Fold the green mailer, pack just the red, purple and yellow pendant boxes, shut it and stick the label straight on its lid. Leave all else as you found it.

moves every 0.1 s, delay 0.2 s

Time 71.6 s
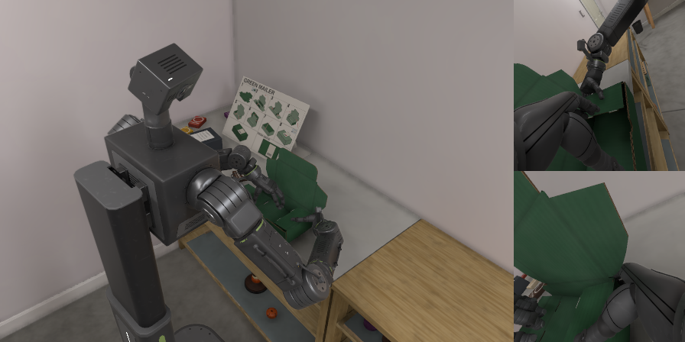C536 R541748524423533555564528572080t513492603i517581606m503589605r490590602l477586587e532709416 L512738528506600494407508536081t512511603i517415605m503410605r489410602l477415587e417714553

Rt492503500l499501499 L511505498499520494500
Ri500498501l500501500 L510507498497518493500
L507510499493513490500
Rl500501500 L504513500489509487500
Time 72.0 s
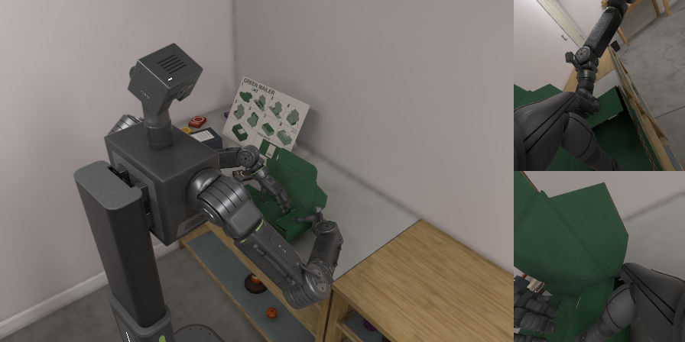C536 R541748524423533555564528572080t513492603i517581606m503589605r489590602l476588586e532709416 L516739527510599492420513559081t512511603i517414605m503410605r489410602l477415587e423711555

L501516501487505486500
Ri501499500 L500518502486504486500
Ri501500499 L501523501489503488500
L501525501492502491500
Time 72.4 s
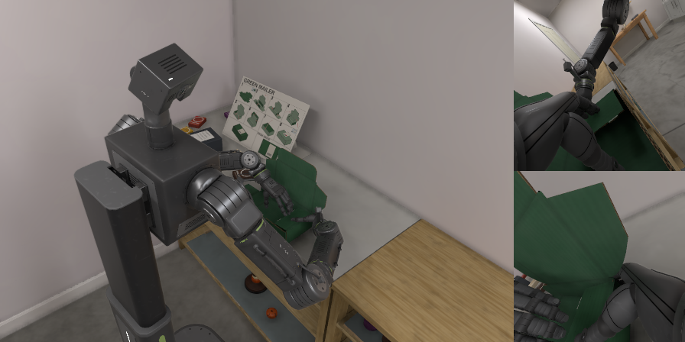C536 R541748524423533555564528572080t512492603i517580607m503589605r490590602l476588586e532709416 L519744526521595478432530566081t512511603i517414605m503410605r489410602l477414587e422713553

Rt494502499i500501499 L501522499499501497500
R500499498i500500501 L501516498503500502500
R503493494500497497500 Li500497499
R507488488500494494500t497501500i499498500
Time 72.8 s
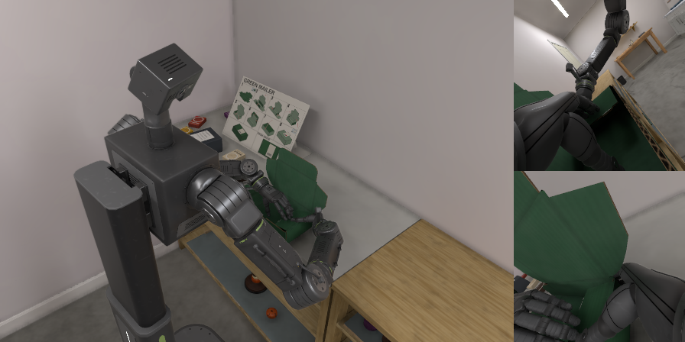C536 R541748524423533555564528572079t510493603i518581605m503589605r489590602l477587586e532709416 L520751526531589467438545564081t512511603i518414605m503410605r489410602l477414587e421717548

R513487483498493490500t499500500i499497500 L499504500501500501500m499503501
R517490481497493487500t503498501
R516497485500493485500t504497501 Lm499504501
R513504491504493486500t504496500i500497501
